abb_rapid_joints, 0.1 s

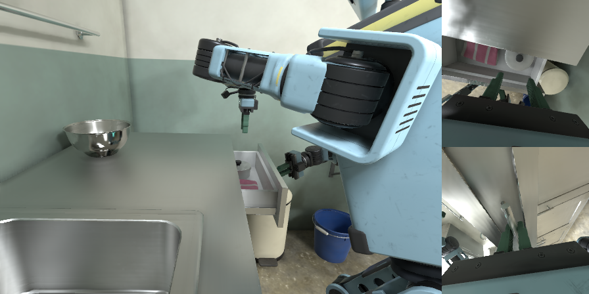R joints 43 49 -58 104 131 -28 1, 404 -85 804, 22 94 -24, -17 -21 -96, 12. L joints 122 7 -101 77 101 -83 119, 525 -8 980, 0 1 -100, 77 -64 -1, 50. Torso joints 439. Base. Camera -118 658 1205, 72 -61 -32, -64 -77 3
T_ROB_R: MoveAbsJ [42.6,48.7,-57.6,104.0,131.5,-27.6,1.3], vmax, fine, tool0;
T_ROB_R: g_MoveTo 11.7;
T_ROB_L: MoveAbsJ [122.0,7.1,-100.7,76.8,100.9,-83.3,118.6], vmax, fine, tool0;
T_ROB_L: g_MoveTo 50.3;
Set_torso [438.6];
Set_base [0.0,0.0,0.0];

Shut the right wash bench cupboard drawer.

T_ROB_R: MoveAbsJ [49.3,42.3,-62.0,98.9,128.4,-25.8,6.0], vmax, fine, tool0;
T_ROB_R: g_MoveTo 0.0;
T_ROB_L: MoveAbsJ [122.2,7.2,-100.6,76.9,101.0,-83.3,118.6], vmax, fine, tool0;
Set_base [-0.1,-0.1,0.0];
